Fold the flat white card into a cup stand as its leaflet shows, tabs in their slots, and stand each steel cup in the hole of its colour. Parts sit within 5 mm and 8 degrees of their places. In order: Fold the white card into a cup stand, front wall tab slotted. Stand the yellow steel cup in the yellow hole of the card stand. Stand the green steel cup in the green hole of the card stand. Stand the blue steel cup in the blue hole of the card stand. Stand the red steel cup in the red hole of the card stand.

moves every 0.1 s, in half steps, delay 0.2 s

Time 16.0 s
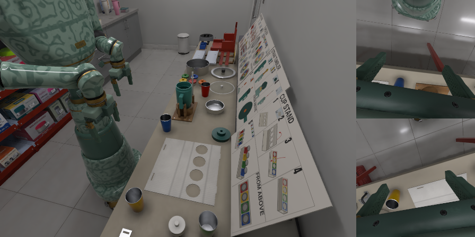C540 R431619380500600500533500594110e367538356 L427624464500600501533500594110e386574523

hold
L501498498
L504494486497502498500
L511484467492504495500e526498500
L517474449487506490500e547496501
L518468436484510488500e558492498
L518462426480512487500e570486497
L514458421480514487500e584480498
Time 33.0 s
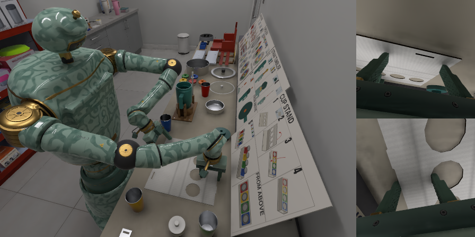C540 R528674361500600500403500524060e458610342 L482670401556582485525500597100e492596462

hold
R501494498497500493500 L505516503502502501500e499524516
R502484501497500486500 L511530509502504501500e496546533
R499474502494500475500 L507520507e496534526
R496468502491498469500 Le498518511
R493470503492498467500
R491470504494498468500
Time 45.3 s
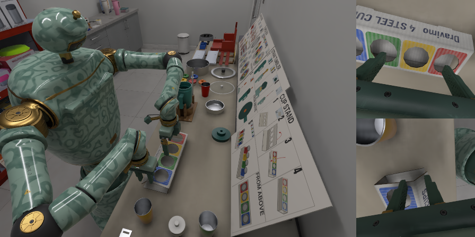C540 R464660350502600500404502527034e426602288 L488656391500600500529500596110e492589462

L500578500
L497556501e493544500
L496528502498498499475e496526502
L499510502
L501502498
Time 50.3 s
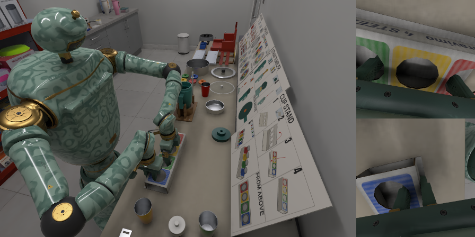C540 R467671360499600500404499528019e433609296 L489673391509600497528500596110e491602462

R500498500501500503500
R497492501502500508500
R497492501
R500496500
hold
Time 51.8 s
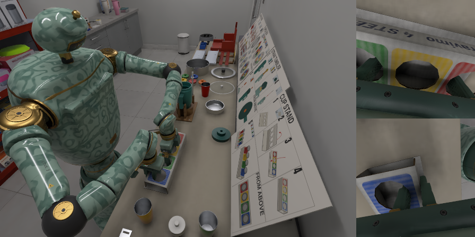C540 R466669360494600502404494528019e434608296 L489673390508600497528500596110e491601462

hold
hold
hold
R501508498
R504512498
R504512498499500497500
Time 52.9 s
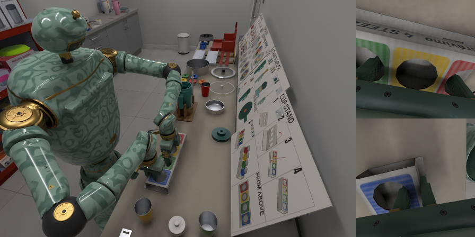C540 R467671359498600501404497528019e433610296 L489673390509600497528500596110e491602462

R498506499
hold
hold
R500504500498500499533 L499510502
R500500500 L496500502
R500480500 L496476502
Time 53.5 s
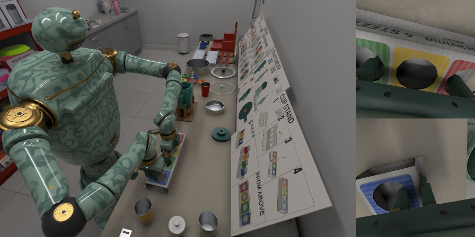C540 R467672359498600501404498528024e433610296 L489673390508600497528500596110e491601462

R500456500 L493448503501500498500
R498446499 L492428502
R498442499e505468496 L492426502
R500430496 L496436502
R498420487500500500536 L499446506500498500500
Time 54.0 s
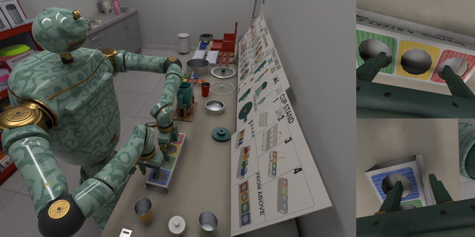C540 R467660359499600500404499528052e434603295 L487659391509600498528500596110e492591463

R498426461 L496446518501490503500
R499442433 L493442534501480503478
R497468414500500500500 L491454553501472503500
R499488403498500499500 L488472573500466504500
R499498403498500499500 L486488583499464506500e494486578
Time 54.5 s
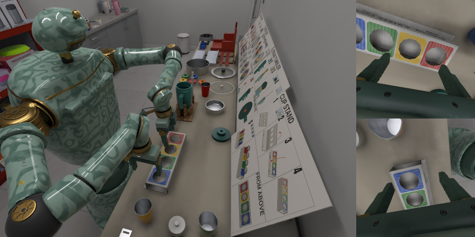C540 R467644346499600501404499528088e425591286 L486645398508600498515500599088e492579470

R500502408 L484496587501464506500e491494579
R499508422498500499500 L484500587501462506500e485492580
R499510441 L484502587501462506500
R498506468498500499500 L485502585501464506500
L486502579501464506500
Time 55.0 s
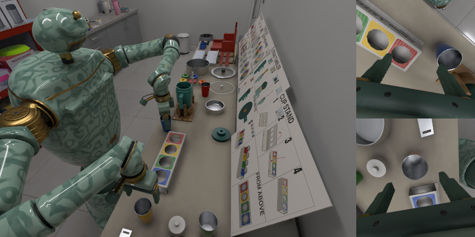C540 R467645323500600501404500527088e409593279 L482643422504600500480501598088e489576492

R500500500 L488506565500462504500
R500500500 L491510549500464504500
L495508527501478503500
hold
L499500502502500501500
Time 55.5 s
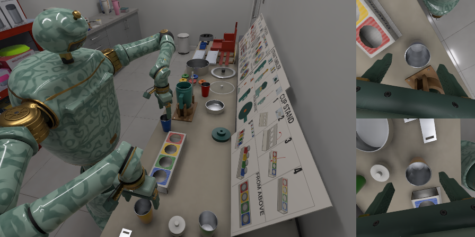C540 R467645322501600500404501528088e408593279 L480645437500600499452501587088e482575508

hold
hold
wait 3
R497500501
hold
hold
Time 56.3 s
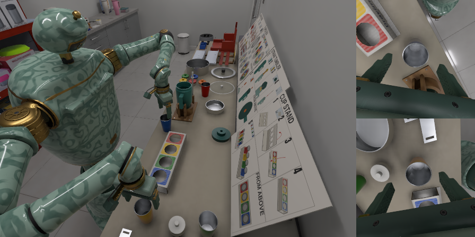C540 R467645322501600500404501528088e408593279 L480645437500600500452500587088e482575508

hold
R498532503
R495562504
R496564502
R496552502500500500460
R496532502500500500460
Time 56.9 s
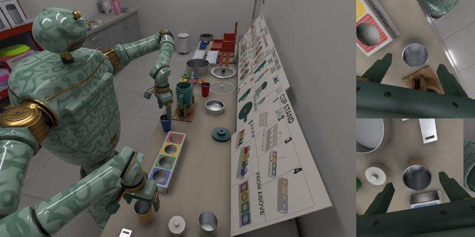C540 R467654322500600500404500528088e408597279 L480645437500600500452500587088e482575508

R499512502498500499460
R500502500498500499460
R498502499500500500490
R498502499500500500490
R500502500500500500490
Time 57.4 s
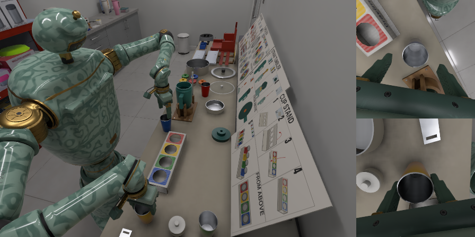C540 R466659323501600499404501528057e408599280 L479645437500600500452500587088e482575508

hold
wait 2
R499472502
R500442507
R506424525
R513424551
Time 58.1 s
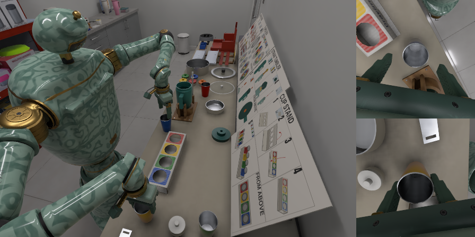C540 R467653323501600500404501528057e408597279 L480645437500600500452500587088e482575508

R522448578
R528476595
R529492601 L500500500
R529496601
R530498603
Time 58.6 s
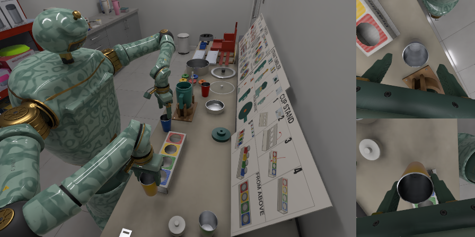C540 R473642344500600499404500528057e428591288 L480645437500600500452500587088e482575508

R530498603
R530498603
R528500602e562504578
R530500599
R528500595
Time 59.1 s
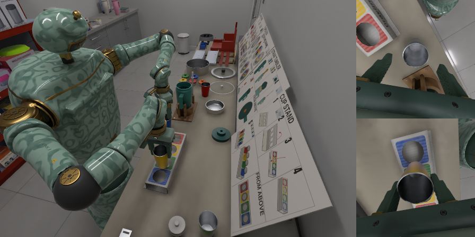C540 R481642372500600499404500528057e449589308 L480645437500600500452500587088e482575508

R523504580
R518508558
R509506531
hold
hold
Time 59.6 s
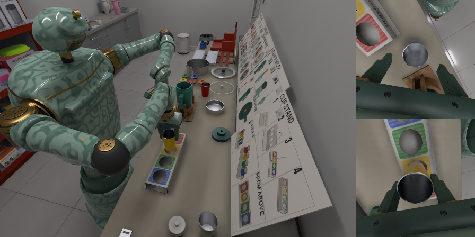C540 R487643391500600499404501528057e457590325 L480645437500600500452500587088e482575508

hold
hold
hold
R496518502
R493536503
R496542502
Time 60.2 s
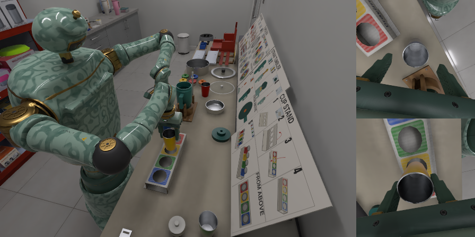C540 R486645391501600499404501528057e457591325 L480645437500600500452500587088e482575508

R498542499
R498542499
R500538500e496536500
R500528500
R500516500501500498525
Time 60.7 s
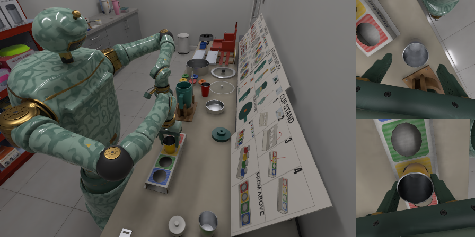C540 R486657391500600499404501528057e457600326 L480645437500600500452500587088e482575508

R500508500
R498506499500500500500
hold
hold
hold
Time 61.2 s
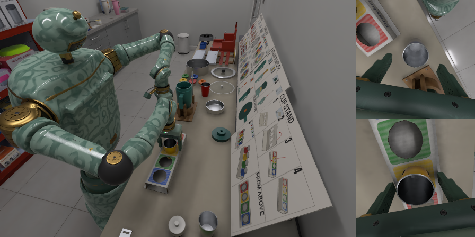C540 R486660391501600500404501528082e456602325 L480645437500600500452500587088e482575508

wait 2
R500474500
R500450496
R505436480
R515434460
R526452436500508500500
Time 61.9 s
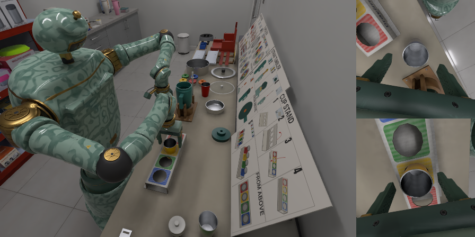C540 R487651389501600500404501528082e456596323 L480645437500600500452500587088e482575508

R532474419500518500500
R534488411500522500500
R535496409500522500506
R535500409500520500500
R535500409500520500500
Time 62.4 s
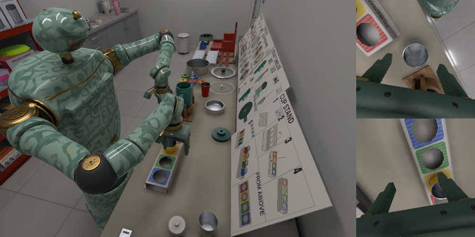C540 R496643368501600500409501542082e450591311 L480645437500600500452500587088e482575508

R537498410500520500500e479508473
R537498410498522499500
R535500409498522499500
R535498409500520500500
R535498409500520500500
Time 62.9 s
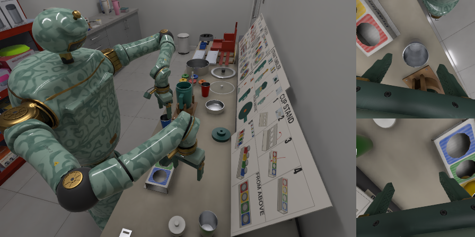C540 R506643342501600500419501559088e445592303 L480645437500600500452500587088e482575508

R535500409498522499500
R536500412498522499500
R533500417498520499500
R527504430498520499500
R521508447498520499500
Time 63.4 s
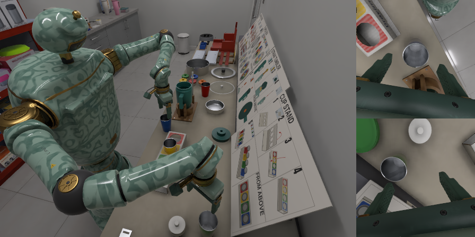C540 R516644317500600500433500574088e445592303 L480645437500600500452500587088e482575508

R512504472
R504500493
hold
hold
R499530502
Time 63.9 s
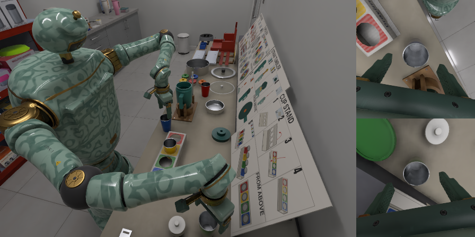C540 R519645310500600500440500580088e446592306 L480645437500600500452500587088e482575508

R499558502
R499562502
R499552502500502500460
R499532502500502500460
R500512500499500497460
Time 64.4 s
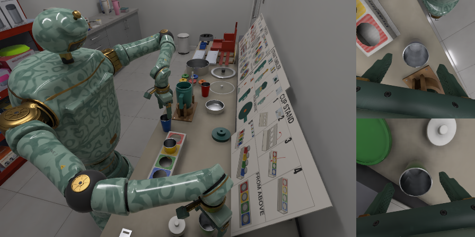C540 R519657310500600500440500580086e447598307 L480645437500600500452500587088e482575508

R500500500499500497460
R498502499500500500490
R498502499500500500490
R498502499500500500490
hold
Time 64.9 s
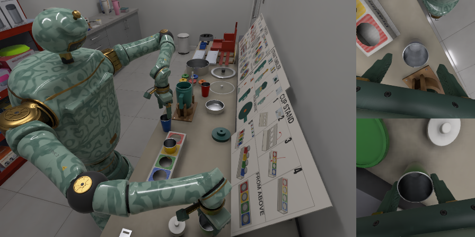C540 R519659310501600500440501580057e446599307 L480645437500600500452500587088e482575508

hold
R496470502
R493440507
R482424529
R469428554
R456454571
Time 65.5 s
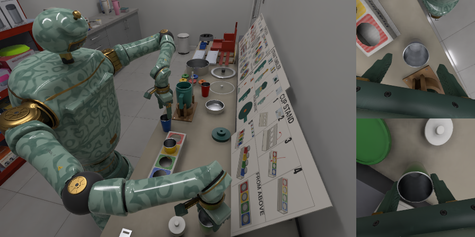C540 R517649313501600500440501580057e445595304 L480645437500600500452500587088e482575508

R448480588
R444494595
R444498595
R444500595
R443500596
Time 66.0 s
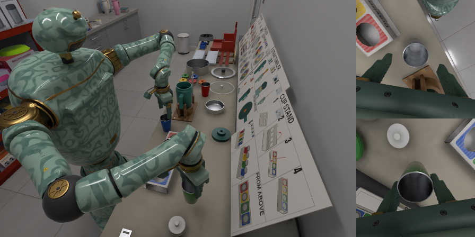C540 R504643336502600499440502580057e441591299 L480645437500600500452500587088e482575508

R443498596
R444498595
R445500593
R450500589
R456506574
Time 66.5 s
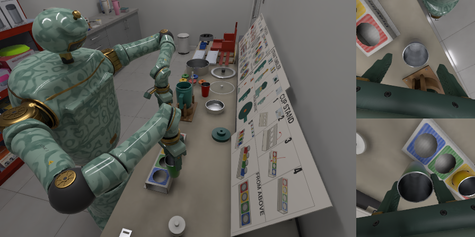C540 R488643362501600499440501580057e445588304 L480645437500600500452500587088e482575508

R465508556
R481506531
hold
hold
hold
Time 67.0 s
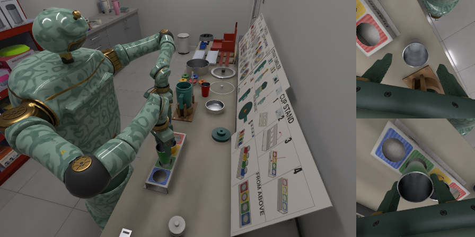C540 R481644374501600499440501580057e449587309 L480645437500600500452500587088e482575508

R497524501
R497550501
R498558499
R498554499
R497538501
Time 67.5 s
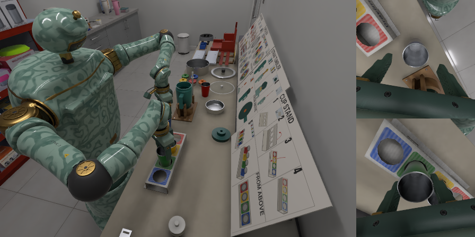C540 R481653374500600499440501580057e449593309 L480645437500600500452500587088e482575508

R499520502501500498525
R500508500
hold
R500502500
hold
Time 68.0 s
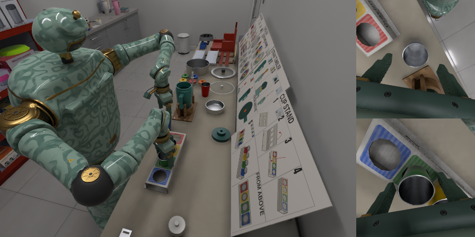C540 R481659374501600500440501580082e449598309 L480645437500600500452500587088e482575508

hold
hold
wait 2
R496460495
R491422488
R482410472
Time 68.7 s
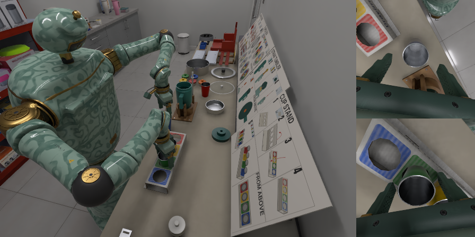C540 R481656374501600500440501580082e448595309 L480645437500600500452500587088e482575508

R471412456
R464418440498500499500
R462428429498500496500
R457436421499500494500
R454442419497500493500
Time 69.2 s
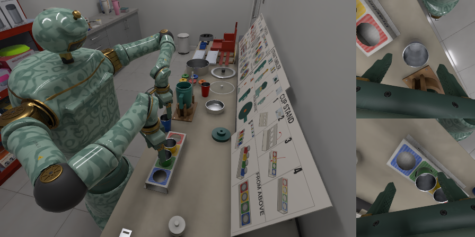C540 R473633360504600499440503580082e438579296 L480645437500600500452500587088e482575508

R453448417495500492500
R452454414495500492500
R450462410497500493500
R450468410497500493500
R452474414495500492500
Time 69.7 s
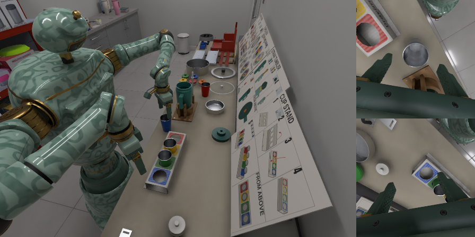C540 R461620337512599498440509580082e412575281 L480645437500600500452500587088e482575508

R456478419495500492500
R464484433495502492500
R473488453495502492500
R485494474
R495498492498500499500
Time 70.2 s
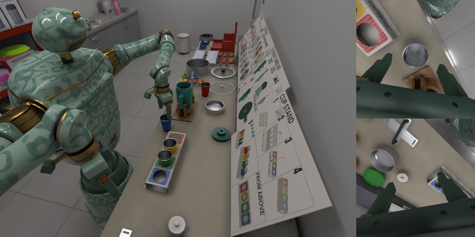C540 R450615318520598495442516580082e386579275 L479645437500600500452500587088e482575508

hold
hold
L498530499
L498558499
L500562500
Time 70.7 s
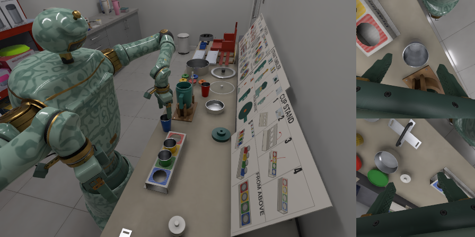C540 R450615317521598494442517579082e385579275 L479647437500600500452500587088e483577507

L500552500500500500460
L497532501498500499460
L497512501498500499460
L500504500500500500490
L500504500500500500490
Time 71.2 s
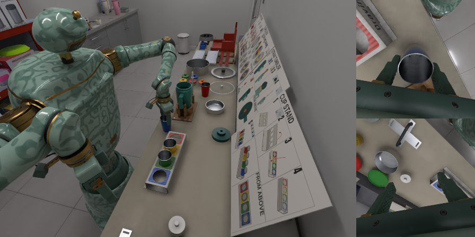C540 R450615317521598494442517579082e385579275 L479658437500600500451500587059e484584506

L500504500500500500490
hold
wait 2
L499476502
L499444502
L498418499
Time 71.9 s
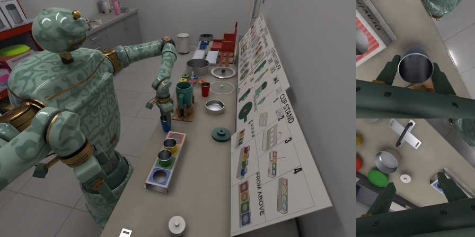C540 R450615317520598494442517580082e385580275 L479658437500600501452499588059e484583506

L498406496
L500404481
L499412460
L496440431e520458430
L495468410
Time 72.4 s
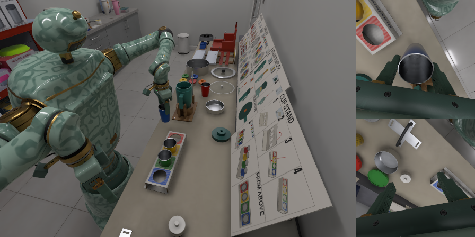C540 R450615317521598494442517580082e385579275 L480635434500600500452500588059e482566503

L497488399
L497496399
L495498398
L495500398
L495500398e500506401
